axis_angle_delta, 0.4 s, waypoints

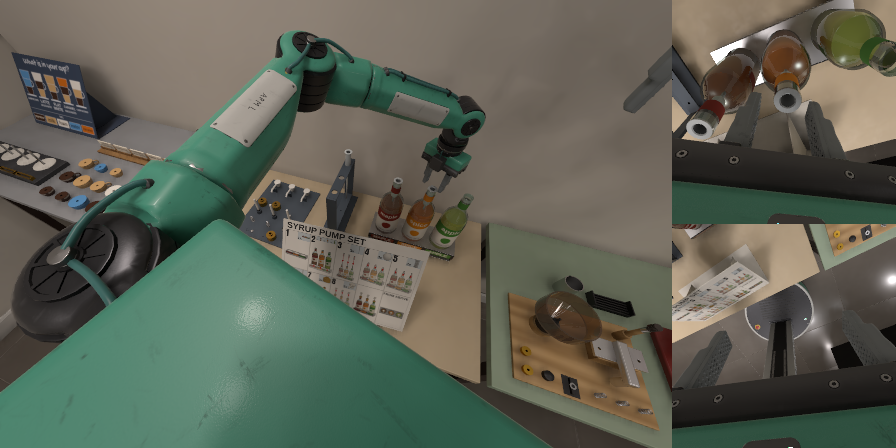R 485 -127 709, 0 0 -100, 0 -100 0, 110. L 706 99 315, 0 -1 -100, -26 -97 1, 44. Base. Head 35 54. Camera 116 41 830, 47 33 -82, 57 -82 0

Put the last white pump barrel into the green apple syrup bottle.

right position: 0.0 0.1 0.1
left position: 1.0 14.8 1.1
base: 0.0 0.0 0.0
